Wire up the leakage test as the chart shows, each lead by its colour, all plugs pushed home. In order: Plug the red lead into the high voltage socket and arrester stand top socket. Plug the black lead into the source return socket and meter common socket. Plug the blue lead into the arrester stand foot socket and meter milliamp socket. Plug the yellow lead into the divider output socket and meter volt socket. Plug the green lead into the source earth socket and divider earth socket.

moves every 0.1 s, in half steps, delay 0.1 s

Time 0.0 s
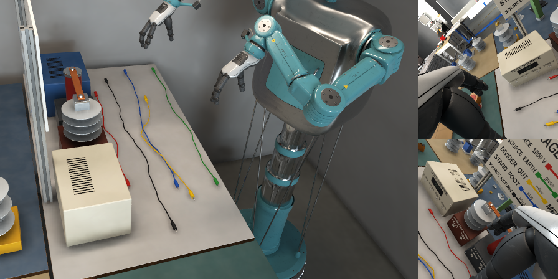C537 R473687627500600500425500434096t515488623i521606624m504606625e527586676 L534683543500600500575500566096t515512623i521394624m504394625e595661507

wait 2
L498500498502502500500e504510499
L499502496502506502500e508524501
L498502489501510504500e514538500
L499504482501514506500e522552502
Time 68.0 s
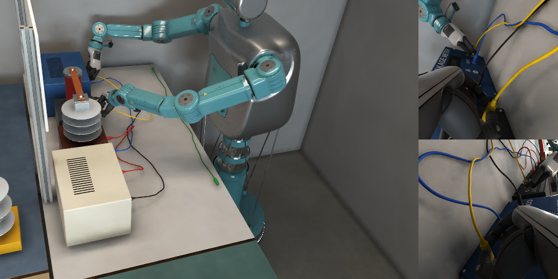C537 R390780704451587495537516409002t518534606i519557608m506544564e470728735 L417780637451587495536515408002t518466606i518443608m506455564e507724582

R494500500t501521488i504480486m500500501 L495500496t502479487i504519486
R488500497t502521487m500500499 L491500492
R483500493i505479485 L487500486t502478487i504520486m500500499
R483500493 L486502487i504520486
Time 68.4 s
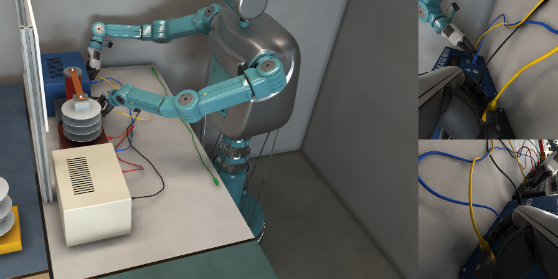C537 R389780704451587495537516409002t518534607i519557608m506545564e469727734 L416780637451587495536515408002t518466607i519443608m506455564e507724583

R481498494 L484502487
R478498495499500502500 L483502484
R479498498 L485502483
R486496498 L488500486
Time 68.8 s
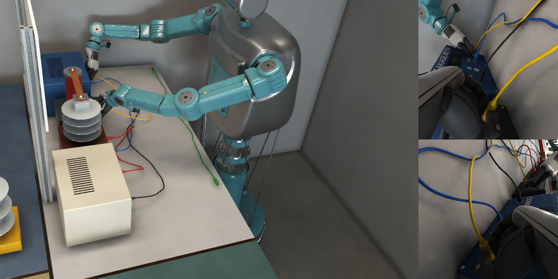C537 R387780703452588495538516409002t519534606i519556608m506545563e467726731 L414780636451587496536516408001t519465607i519442608m506455563e506724585

R487496495 L488500488
R488498493 L487500490e494488504
L486502492e493486506
R486498492 L487502490e494490504
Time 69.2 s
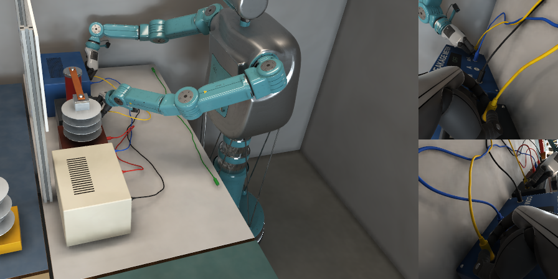C537 R387780703452587495538516409002t520534606i519557608m506545563e467726730 L414780636451587495536515408001t519465607i519443608m506455563e506723585

R485498494499500502500 L488502488e497494501
L488502486
hold
hold
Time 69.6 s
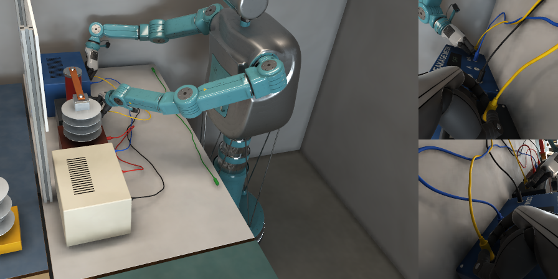C537 R387780703452587495538516409002t520534606i519557608m506545563e466726730 L414780636451587496536516408001t520465607i519443608m506455563e505722586

R491500496t499511494i502488493 L492500492t500488494i502511494
R496500498t499500500i500499500 L496500498t500499500i500501500
R498500499t499499500i499501500 L498502499t500501500i500499500
R500500500t499498500i497502500 L500498500t499502500i499498500
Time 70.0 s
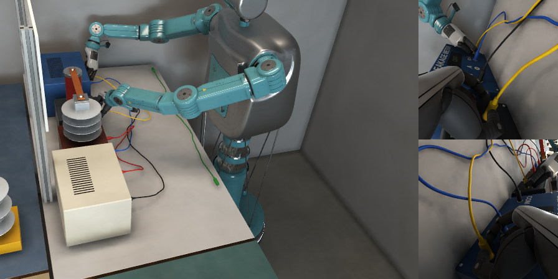C537 R387780703451587495538516409002t520534606i521557608m506545563e467726731 L414780636451587495536515408002t520466607i520443608m506455563e505721585

R503490499t499497500i499502500 L506486502t499503500i499497500
R508480501500502500500t500497500i499503500 L515470506498498499500t500503500i499497500
R515474506500510500500t499492501i499510499m500499504 L527462509498490499500t499508500i498491500m500501504e498480458
R516472509497520501500t498493500i498510499m500499506 L532458511499480497500t498507501i498491500m500501507e503490462
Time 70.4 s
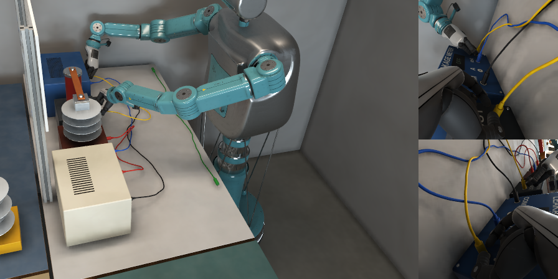C537 R387778703451587495537516409006t520531606i519559608m506545563e468726733 L415777637451587494537515408006t520469607i519440608m506455563e505719581

R519468510497526503500t498496500m500500506 L539460515499474497500m500501508e509504469
R529462512497530503500m500500506 L562468518497470497500t498501499m500500506e516522472
R544462519497534503500t499500500m500500505 L584478512497466497500m500500504e524534473
R557472529497536503500m500499504 L592490483498462499500m500500503e533540464
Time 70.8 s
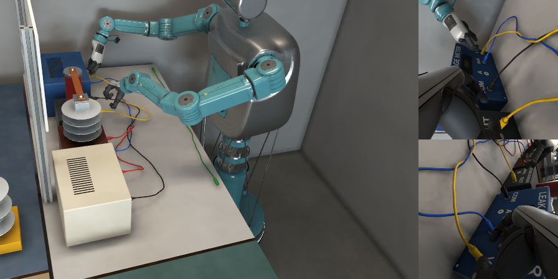C537 R393770706449586504517515403017t518525606i517569607m506544571e476728744 L427768640455588483555512417016t517475607i517431608m506457572e507720573

R562486539497536503500 L589502453498462499500e537540453
R555498549495534502500 L586510436497464497500
R546506561495534502500m500500501 L581512428496464494500
R536510569497534503500 L578510424495464496500
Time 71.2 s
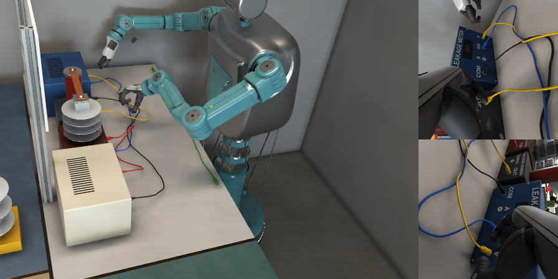C537 R405767716450585515491512401017t517525606i517569607m506543574e491724760 L446768630462588471575511434016t517475606i517431608m506457574e515728564

R532512572497536503500 L577512422495462496500
R527512574497536503500 L577514422496462494500e542518461
R526514578497536503500 L577514422496464494500e542514461
R523514579499536502500 L577512422495464496500e544514462
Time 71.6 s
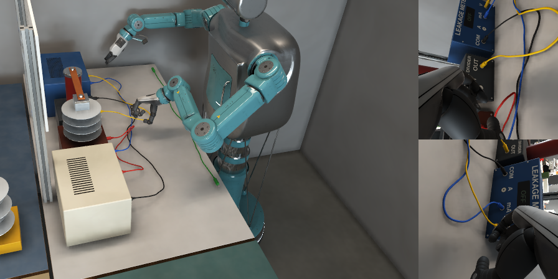C537 R411769731453584525465509407017t517525606i517569607m506543574e505721768 L462770613473588461590508456016t517475606i517431608m506457574e524734555

R523512579499536502500 L575512421495464496500
R522512577499536502500 L575512421494464493500
R524514577498536504500 L577514422494464493500
R522512577498536504500 L577514422496464494500e553506466
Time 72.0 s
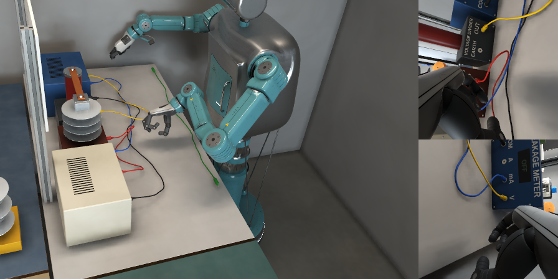C537 R417772748459584535442506419017t517525606i517569607m506543574e516726768 L479772596486587453598505481016t517475606i517431608m506457574e534737547

R521512574497536503500 L575514421496464494500e553502466
R519512567497536501500 L574512423496464494500e554500469
R517514563499534502500 L569514429495464496500e552500474
R512516564499532502500t495494501 L557512442495466496500
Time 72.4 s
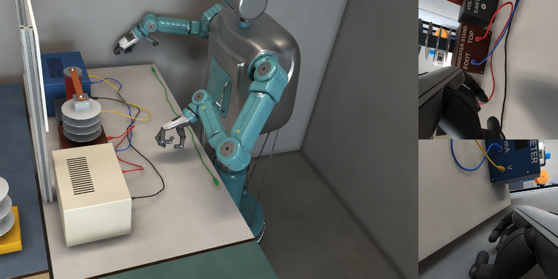C537 R421773760467585542425503434011t521530605i517569607m506543574e524731766 L493774581499587451600503503016t517475606i517431608m506457574e547737539

R510520563499530502500t492490503 L546510459495468496500e560534508
R507522560499526502500t491487503 L526506479497476497500e586582554
R501504509498500499500t490487503 L501496509498500499500e500500500 B500500500
R499504508498494499500t488489502 Le472472479
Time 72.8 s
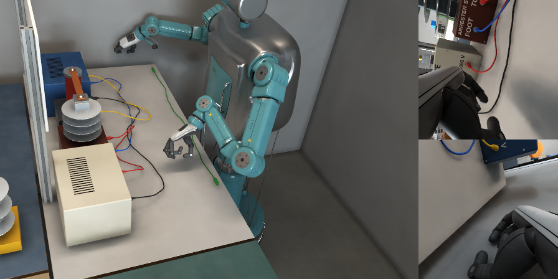C537 R423774764474584548412500452014t523529605i517569607m506546572e527737762 L503776570512587451597501525016t517475606i517431608m506457574e561745541

Rt488491501m500497501 L491494505497504501500
Rt487494500
Rt487495500
Rm500501500
